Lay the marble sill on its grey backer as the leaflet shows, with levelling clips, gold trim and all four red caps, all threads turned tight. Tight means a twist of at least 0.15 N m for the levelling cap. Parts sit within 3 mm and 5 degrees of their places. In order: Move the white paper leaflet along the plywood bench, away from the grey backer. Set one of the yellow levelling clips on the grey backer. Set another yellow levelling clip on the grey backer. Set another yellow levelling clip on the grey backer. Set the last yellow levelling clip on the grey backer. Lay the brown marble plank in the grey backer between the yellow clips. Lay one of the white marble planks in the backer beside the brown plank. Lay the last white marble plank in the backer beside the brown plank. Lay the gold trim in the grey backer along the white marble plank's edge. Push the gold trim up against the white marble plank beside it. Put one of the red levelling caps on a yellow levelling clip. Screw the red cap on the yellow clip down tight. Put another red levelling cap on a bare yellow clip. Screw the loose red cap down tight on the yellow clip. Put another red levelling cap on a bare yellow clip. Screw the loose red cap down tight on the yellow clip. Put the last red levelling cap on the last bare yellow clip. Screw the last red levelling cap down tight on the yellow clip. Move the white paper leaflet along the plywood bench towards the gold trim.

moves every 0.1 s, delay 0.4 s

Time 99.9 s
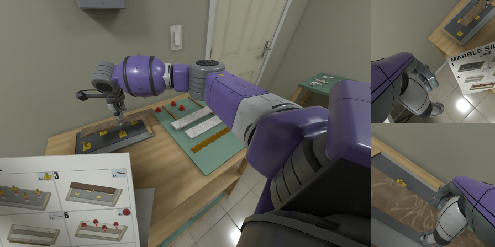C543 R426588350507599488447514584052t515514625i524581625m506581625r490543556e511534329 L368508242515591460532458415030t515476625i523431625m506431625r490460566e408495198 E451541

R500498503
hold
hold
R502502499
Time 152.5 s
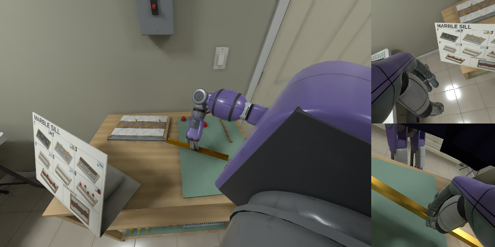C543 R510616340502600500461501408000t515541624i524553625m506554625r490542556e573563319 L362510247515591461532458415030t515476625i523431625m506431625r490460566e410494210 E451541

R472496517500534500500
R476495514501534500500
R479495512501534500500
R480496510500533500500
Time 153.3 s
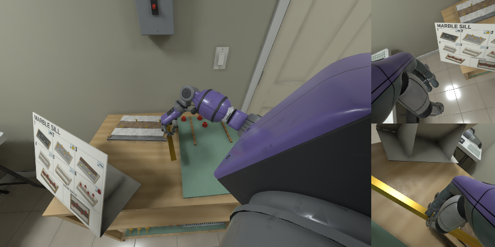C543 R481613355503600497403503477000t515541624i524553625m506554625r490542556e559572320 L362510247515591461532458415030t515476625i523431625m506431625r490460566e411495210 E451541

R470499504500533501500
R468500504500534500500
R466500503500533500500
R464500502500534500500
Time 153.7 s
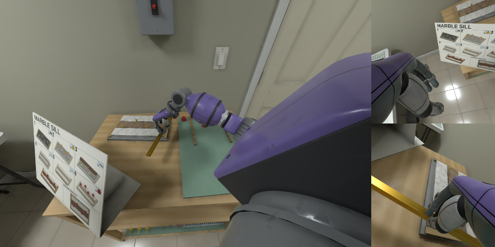C543 R469612358502600495405503531000t515541624i524553625m506554625r490542556e556575319 L362510247515591461532458415030t515476625i523431625m506431625r490460566e410495210 E451541

R464501502500534500500
R464501502500533500500
R464502501500533500500
R464506501500532500500
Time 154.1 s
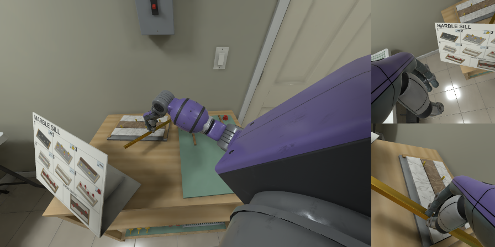C543 R455612359498600494431503572000t515541624i524553625m506554625r490542556e542581317 L362510247515591461532458415030t515476625i523431625m506431625r490460566e410495210 E451541

R467513501500529499500
R477520500501521499500
R488528499501512500500
R497525500
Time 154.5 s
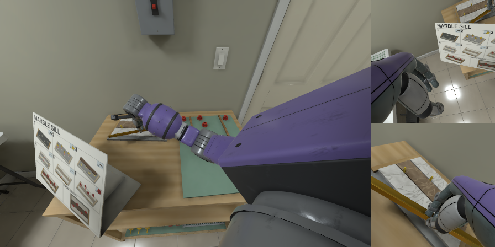C543 R441612360495600495468504595000t515541624i524553625m506554625r490542556e520584313 L362510247515591461532458415030t515476625i523431625m506431625r490460566e410495210 E451541

R500514499
hold
hold
hold
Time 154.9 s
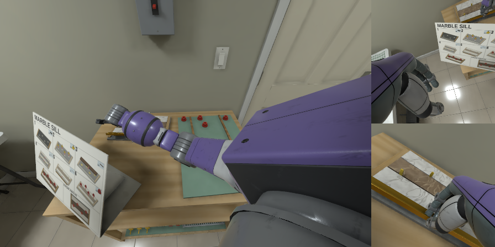C543 R431622360494600497500503600000t515541624i524553625m506554625r490542556e503582307 L362510247515591461532458415030t515476625i523431625m506431625r490460566e411495210 E451541

R503504499500501499500
R504507498
R503509498
R501508500
R501507500
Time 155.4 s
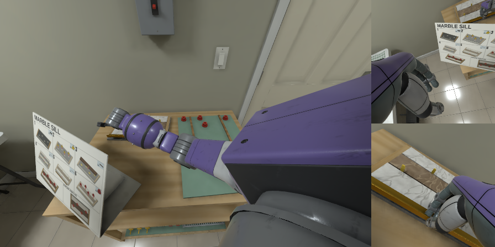C543 R431624360494600497500503600000t515541624i524553625m506554625r490542556e503582306 L362510247515591461532458415030t515476625i523431625m506431625r490460566e411495210 E451541

R501505501
R501504503501500499500
R501502505502500499500
R501501503502501500500
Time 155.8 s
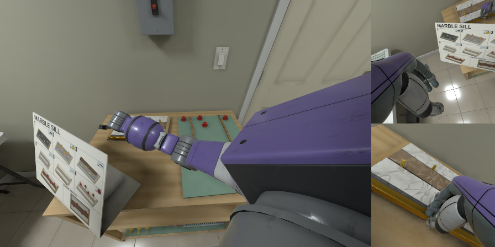C543 R432627359495600497501503600000t515541624i524553625m506553624r490542556e503583305 L362510247515591461532458415030t515476625i523431625m506431625r490460566e411495210 E451541

R502501502t502518493i498490496m500493497r500501499
R502501501500500500500
hold
hold
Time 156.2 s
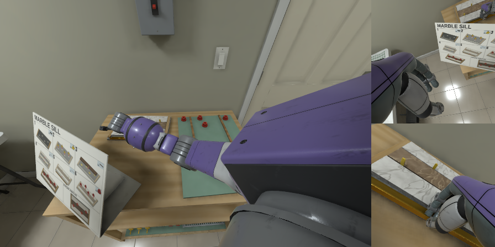C543 R432628360496600498501502600000t515540624i524553625m506553624r490542556e503583305 L362510247515591461532458415030t515476625i523431625m506431625r490460566e411495211 E451541

hold
R500501498497500500500
R499499495495500500500
R498494496
R498488498
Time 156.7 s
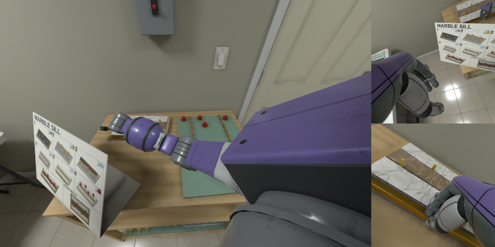C543 R432628361495600500501501600000t515540624i524553625m507553624r490543555e503583305 L362510247515591461532458415030t515476625i523431625m506431625r490460566e411495210 E451541

R499490499
R500496500
hold
hold
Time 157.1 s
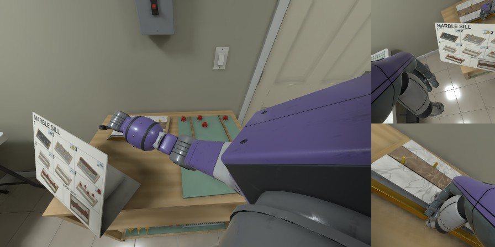C543 R432628359496600495501505600000t515540624i524553625m507553625r490543555e502583305 L362510247515591461532458415030t515476625i523431625m506431625r490460566e411495210 E451541

R499500501498501498500
R499501502497503497500
R499504501
R500507500500501499500
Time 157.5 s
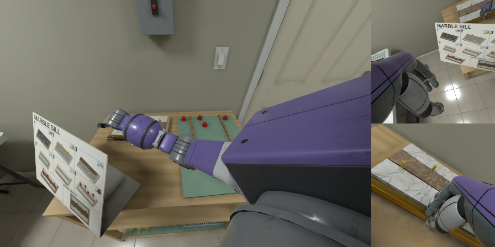C543 R431625359496600495501505600000t515540624i524553625m507554625r490543555e502582305 L362510247515591461532458415030t515476625i523431625m506431625r490460566e411495210 E451541

R500507500
R500505501
R500502503502500500500
R500501504504500500500
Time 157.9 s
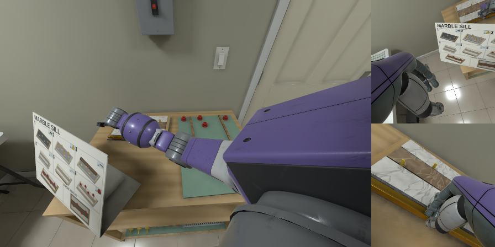C543 R431626360498600493504508600000t515540624i524553625m507554625r490543555e500580305 L362510247515591461532458415030t515476625i523431625m506431625r490460566e411495210 E451541

hold
R500500501502500500500
hold
R500500500500500500500
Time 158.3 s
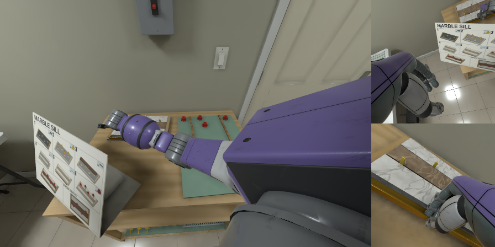C543 R431628360499600495504505600000t515540624i524553625m507554625r490543555e499581305 L362510247515591461532458415030t515476625i523431625m506431625r490460566e411495210 E451541

R500500500499500500500
R500500498496500500500
R501498495494500500500
R501493496
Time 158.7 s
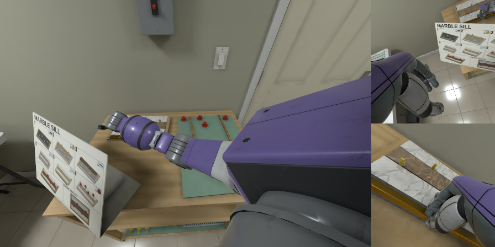C543 R431628361499600497504503600000t515540624i524553625m507554625r490543555e499581305 L362510247515591461532458415030t515476625i523431625m506431625r490460566e411495210 E451541

R500489499
R500491500
R500496500
Rt503518493i497491496m499492496
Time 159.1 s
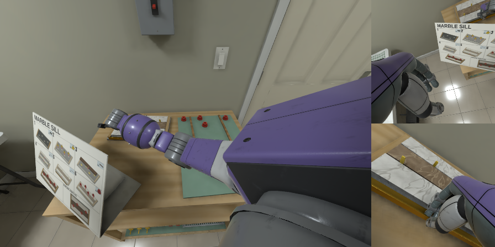C543 R431627359499600492504508600000t515540624i524553625m507554625r490543555e499580305 L362510247515591461532458415030t515476625i523431625m506431625r490460566e411495210 E451541

hold
R500500500499500500500
R502501500499500501500
R503503501498500502500
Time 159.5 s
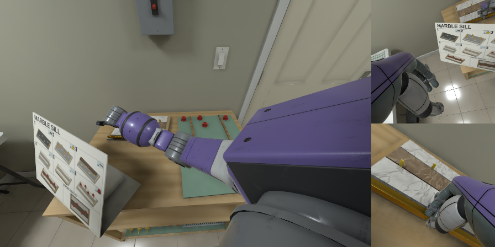C543 R431624359499600492504508600000t515540624i524553625m507554625r490543555e499580305 L362510247515591461532458415030t515476625i523431625m506431625r490460566e411495210 E451541

R503506501
R500507501
R499507500
R500505500501499500500
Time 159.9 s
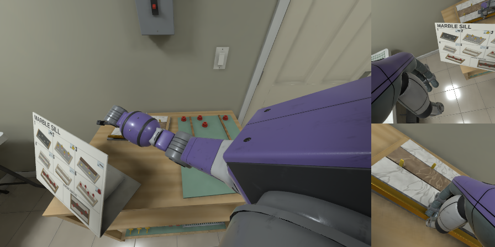C543 R432625359498600490504510599000t515540624i523553625m507554625r490543555e500580306 L362510247515591461532458415030t515476625i523431625m506431625r490460566e411495210 E451541

R500504502504500500500
R500503504506500500500
R501503503504500500500
R501502502
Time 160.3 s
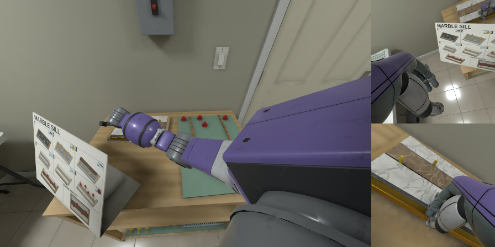C543 R432627360497599489504511599000t515540624i523553625m507553624r490543555e500581305 L362510247515591461532458415030t515476625i523431625m506431625r490460566e411495210 E451541

hold
hold
R497502500496500499500
R495501499493500499500
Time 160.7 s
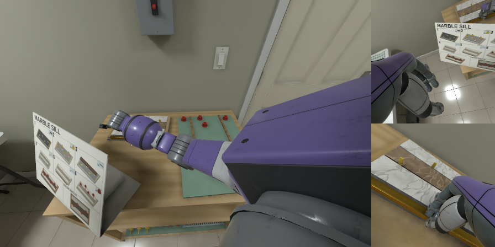C543 R432628361497600495503505600000t515539624i523552625m507552624r490543555e501582305 L362510247515591461532458415030t515476625i523431625m506431625r490460566e410495211 E451541

R495496498494500499500t503520492i499492497m499494498
R497489499
R499490499499500500500
hold
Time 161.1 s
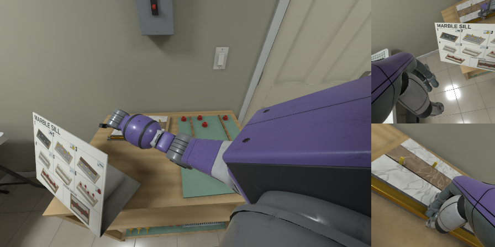C543 R431628361498600492503508600000t515540624i523552625m507553624r490543555e500581305 L362510247515591461532458415030t515476625i523431625m506431625r490460566e410495211 E451541

hold
Rt502518492i497491496m499492495
hold
R503500500499499500500
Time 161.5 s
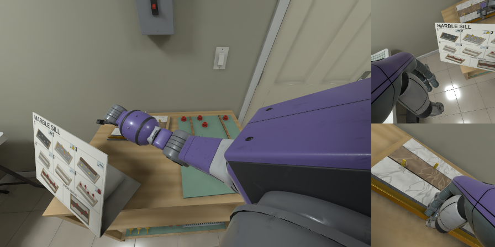C543 R430625360498599488504512599000t515540624i524553625m507553625r490543555e498579306 L362510247515591461532458415030t515476625i523431625m506431625r490460566e410495210 E451541

R506500500499498501500
R505504501
R502507501
R500507501
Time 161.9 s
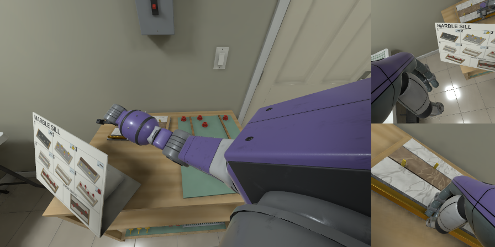C543 R430625360498599488503512599000t515540624i524553625m506553625r490543555e498579306 L362510247515591461532458415030t515476625i523431625m506431625r490460566e411495210 E451541

R500505501
R500504502504500500500
R500503503507500499500
R501503502506500499500m499494498
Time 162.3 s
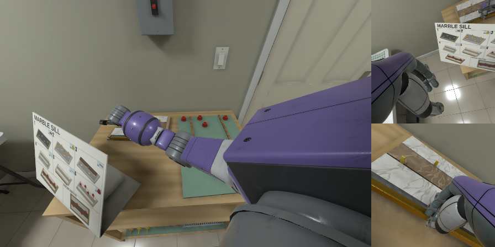C543 R432626360498599487502513599000t515541624i524553625m506553625r490543555e500580306 L362510247515591461532458415030t515476625i523431625m506431625r490460566e410495210 E451541

hold
hold
R500501500495500502500
R499500498490500503500
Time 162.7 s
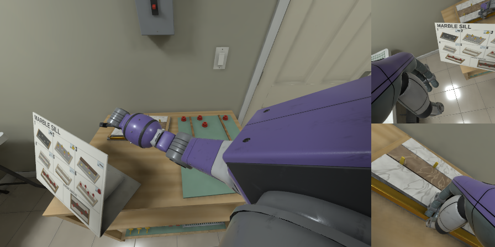C543 R432628361498600492502508600000t515540624i523552625m506553624r490543555e500581305 L362510247515591461532458415030t515476625i523431625m506431625r490460566e410495211 E451541

R499495498492500503500
R499490498496500501500
R500491500
hold
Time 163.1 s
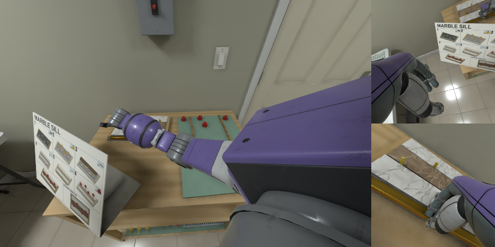C543 R432628361497599490501510599000t515540624i523552625m505553624r490543555e500581305 L362510247515591461532458415030t515476625i523431625m506431625r490460566e410495210 E451541

hold
hold
R500500498505501499500
R500501497511502497500
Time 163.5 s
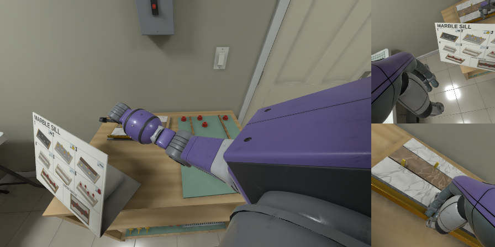C543 R431625360495599484501516599000t515540624i523553625m505553625r490543555e500580306 L362510247515591461532458415030t515476625i523431625m506431625r490460566e411495210 E451541

R499503496512501497500e504506496
R499503497511500498500
R501506499507500499500m500493496
R500508500
R500507501
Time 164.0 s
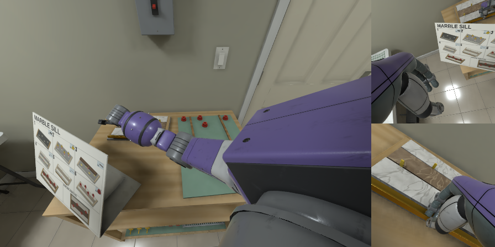C543 R431625360496599489502511599000t515540624i523553625m505553625r490543555e500581305 L362510247515591461532458415030t515476625i523431625m506431625r490460566e411495210 E451541

R500504501
R500502503501500500500
R500501505503500500500
hold
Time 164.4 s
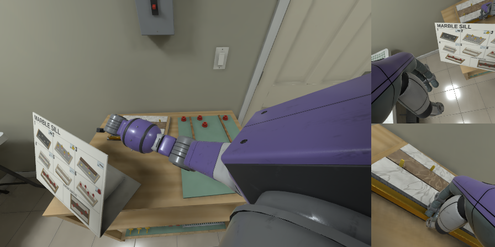C543 R431627359499600503503497600000t515540624i523553625m506553625r490543555e502583304 L362510247515591461532458415030t515476625i523431625m506431625r490460566e410495210 E451541

hold
hold
Rt501509497i499496498m500496498
Rt501500500i500500501m500499500
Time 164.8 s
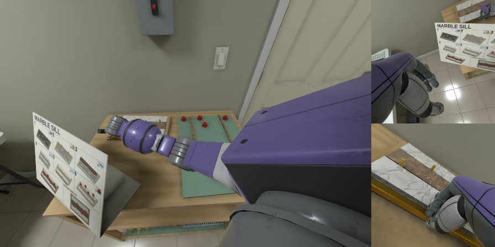C543 R431629361499600505503495600000t515540624i523553625m506553625r490543555e501583304 L362510247515591461532458415030t515476625i523431625m506431625r490460566e410495210 E451541

Rt500499500i500501500m500501500
Rt500499500i500501500m500502500
Rt500499499i500502499m500503500
Rt500498500i500503500m500505501
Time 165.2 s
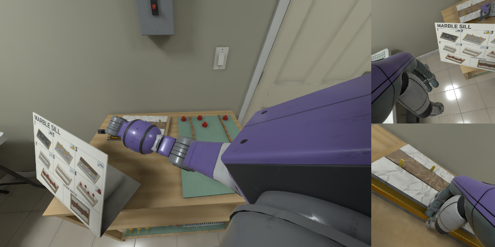C543 R431629361499600505503495600000t515540624i523553625m506553625r490543555e502583304 L362510247515591461532458415030t515476625i523431625m506431625r490460566e410495210 E451541

Rt500497499i500504500m500507501
Rt500498500m500507501
Rt500499500m500508502
hold
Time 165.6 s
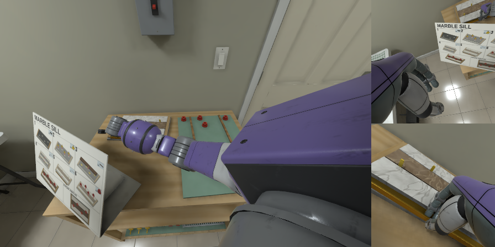C543 R431629361499600505503495600002t515537624i523554625m506553624r490543555e502583304 L362510247515591461532458415030t515476625i523431625m506431625r490460566e410495210 E451541

R500500501m500507503
R500499501m500508503
R500495501
R500489501
R499487497498500500500
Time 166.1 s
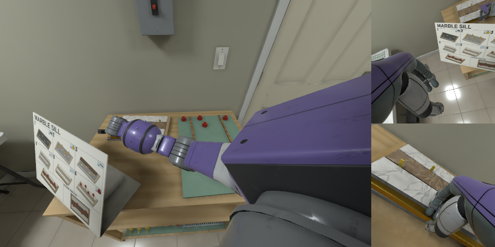C543 R431628361499600505503495600008t515534624i524558625m506556623r490543555e502583304 L362510247515591461532458415030t515476625i523431625m506431625r490460566e410495210 E451541

R498491490496499499500i500501500m500499500r500499503
R498497485495498499500m500497499r500499505
R499500483t500499500i500502500r500499506
R500505487r500499505
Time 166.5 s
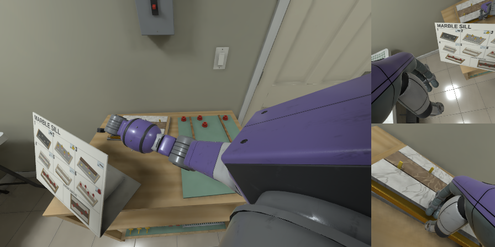C543 R431626361499600505503495600011t515534624i524558625m506563626r490543555e502583304 L362510247515591461532458415030t515476625i523431625m506431625r490460566e410495210 E451541

R500510494m501499500r500499505
R500511499r500499504
R500510501r500499503
R500507503
